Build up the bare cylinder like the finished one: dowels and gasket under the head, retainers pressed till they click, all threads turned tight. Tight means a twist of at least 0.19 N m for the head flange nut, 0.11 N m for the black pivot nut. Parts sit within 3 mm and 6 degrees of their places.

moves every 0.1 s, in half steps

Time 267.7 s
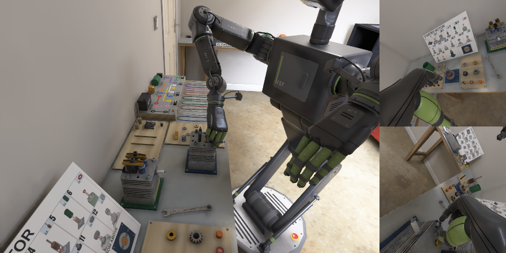C534 R527628416475597492525498403007t515532625i516562625m506543574r490540566l478539559e514535500 L565577334500600501591500542096t515512623i521394624m504394625r487393622l472396602e644575323

R502498502500518500500t500502500i500497500
R502498504t500504499i500496499r500500499l501500500
R502498504500514500500t501508497i501491497m500500497r500500497l501500498
R502498502500538500500t501513495i502487495
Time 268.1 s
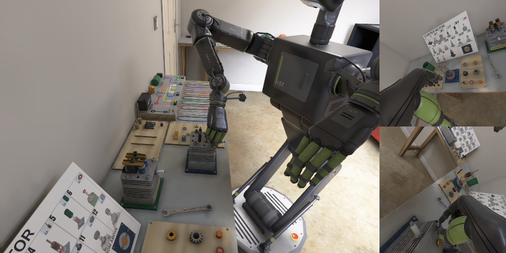C534 R527628416475597495514498401001t515536624i515561626m506543573r490540565l479539559e513539502 L565577334500600501591500542096t515512623i521394624m504394625r487393622l472396602e644575323

R502498500500566500500i502487495m500500497r500500497l501500497
R502498500500590500500t502512496i503486495m500500497r500500497e492540440
R500498498500604502500i502486495m500500497l500500498
R500498496500606502500m500500497r500500497l500500498e509526396
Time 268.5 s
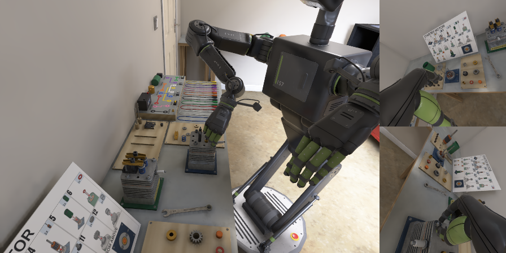C534 R527628415477597510454498411000t515537623i516560625m506544569r491540561l479539556e511547491 L565577334500600501591500542096t515512623i521394624m504394625r487393622l472396602e644575323

R500496498500608502500m500500497l500500498
R498496498500608502500i502487496m500500497r499500497l500501498e523528403
R496498500500608502500
R496498500500608500500t502513496m500500497r500501498l500501498e528528425
